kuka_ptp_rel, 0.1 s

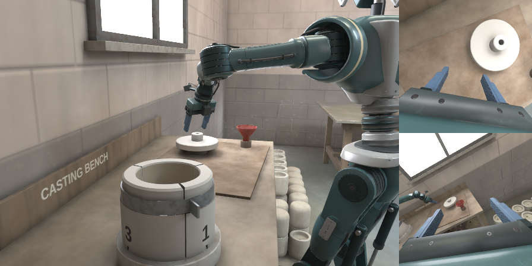R joints -33 28 76 134 -63 76 -26, 278 -389 385, 82 52 -22, 48 -85 -20, 110. L joints 78 61 -92 99 -113 61 42, 531 320 162, 38 -1 -93, -4 -100 0, 76. Torso joints 478. Base. Camera -453 1074 434, 76 -60 -23, -62 -79 1

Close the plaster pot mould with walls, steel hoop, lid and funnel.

L: PTP_REL {A1 -0.19, A2 -4.27, A3 0.28, A4 -4.04, A5 -0.67, A6 0.06, A7 0.73}
